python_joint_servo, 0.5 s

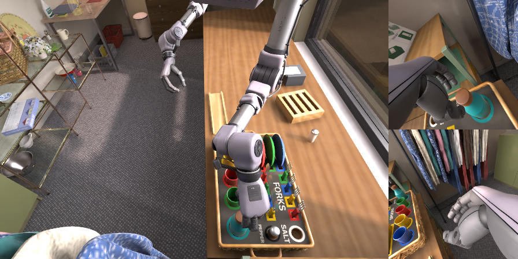R joints -59 3 139 40 -40 15, 178 -156 273, 9 72 -69, 96 -25 -14, 26, tips 15 26 125, 22 67 125, 5 67 125, -13 68 122, -33 68 109. L joints 11 -3 81 -27 -64 44, 540 310 217, 0 -1 -100, -79 -61 0, 44, tips 15 -17 124, 23 -76 125, 5 -76 125, -11 -40 66, -27 -38 60. Torso joints 712. Base. Camera 751 333 851, -51 -39 -77, -52 85 -9
right.servo_j([-1.031, 0.051, 2.430, 0.690, -0.701, 0.265])
right.gripper.move(0.026)
right.move_thumb(0.015, 0.026, 0.125)
right.move_index(0.022, 0.067, 0.125)
right.move_middle(0.005, 0.067, 0.125)
right.move_ring(-0.013, 0.068, 0.122)
right.move_little(-0.033, 0.068, 0.109)
left.servo_j([0.197, -0.048, 1.416, -0.467, -1.114, 0.762])
left.gripper.move(0.044)
left.move_thumb(0.015, -0.017, 0.124)
left.move_index(0.023, -0.076, 0.125)
left.move_middle(0.005, -0.076, 0.125)
left.move_ring(-0.011, -0.040, 0.066)
left.move_little(-0.027, -0.038, 0.060)
torso.move(0.712)
base.move(0.000, 0.000, 0.000)

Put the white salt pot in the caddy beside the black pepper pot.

right.move_thumb(0.015, 0.026, 0.124)
right.move_index(0.022, 0.067, 0.126)
right.move_little(-0.032, 0.068, 0.109)
left.servo_j([-0.052, 0.001, 1.729, -0.504, -1.310, 1.063])
left.move_middle(0.005, -0.077, 0.125)
